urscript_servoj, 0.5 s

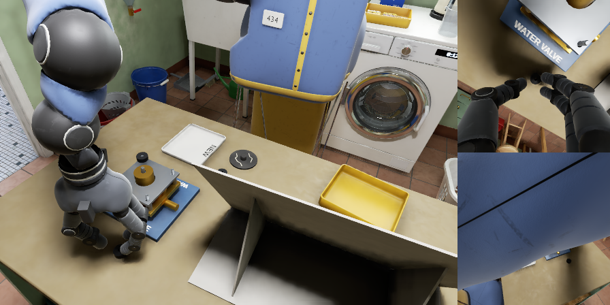R joints 118 21 -128 88 -65 26 39, 863 -141 50, -1 0 -100, -43 90 0, 26, tips 0 -25 177, 15 23 178, -15 24 178. Torso joints 582. Camera 1090 160 552, -71 -25 -66, -36 93 3
servoj([2.0524, 0.3740, -2.2273, 1.5425, -1.1262, 0.4607, 0.6720])
rq_move(212)
set_thumb([0.000, -0.025, 0.177])
set_index([0.015, 0.023, 0.178])
set_middle([-0.015, 0.024, 0.178])
set_torso([0.582])

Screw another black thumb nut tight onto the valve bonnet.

servoj([1.9944, 0.3908, -2.1800, 1.5386, -1.1551, 0.4064, 0.6624])
rq_move(203)
set_thumb([0.000, -0.028, 0.177])
set_index([0.015, 0.026, 0.178])
set_middle([-0.015, 0.026, 0.178])
